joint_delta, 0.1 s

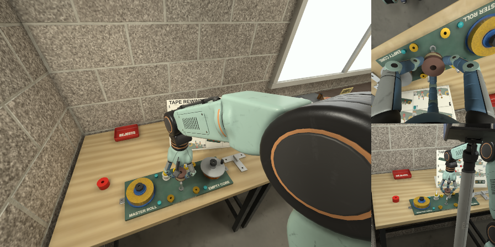R joints -25 15 97 -5 58 -23, 426 202 118, 0 0 -100, 63 78 0, 42, tips 0 -29 146, 26 15 146, -24 14 146. Torso joints 185. Base. Camera 65 204 619, 81 -5 -58, -6 -100 0

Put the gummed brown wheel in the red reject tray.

R495517437496535500485t500512496i484490493m515492493 B500500500
